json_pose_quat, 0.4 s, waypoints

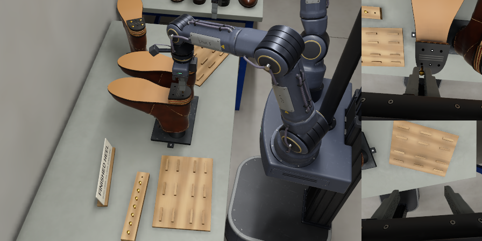R 441 -324 292, 0 1 -100, 1 -100 -1, 82. L 457 118 290, 0 0 -100, 12 -99 -1, 9. Base. Camera 211 971 1189, 18 -61 -77, -96 -27 -1
{"right": {"position": [0.441, -0.324, 0.292], "rotation": [0.003, -1.000, -0.003, -0.001], "gripper": 0.082}, "left": {"position": [0.457, 0.118, 0.290], "rotation": [0.003, -0.998, -0.062, 0.002], "gripper": 0.009}, "base": [0.000, 0.000, 0.000]}

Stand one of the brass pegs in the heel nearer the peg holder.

{"right": {"position": [0.441, -0.323, 0.292], "rotation": [0.003, -1.000, -0.004, -0.001]}, "left": {"position": [0.457, 0.119, 0.286], "gripper": 0.000}}
